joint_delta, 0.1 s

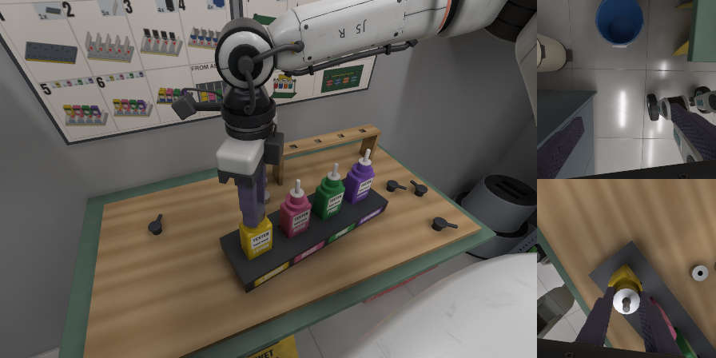R joints 126 41 -119 114 -67 77 20, 402 -178 170, -1 0 -100, 68 -73 0, 35. L joints 126 102 -122 143 -92 97 -137, 249 360 98, 0 0 -100, 0 -100 0, 128. Torso joints 391. Base. Head -32 42. Camera 141 -44 507, 63 -40 -67, -53 -85 0

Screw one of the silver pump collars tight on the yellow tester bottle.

R527489465501518476749486 L502499502500504503501500 T498 B500500500
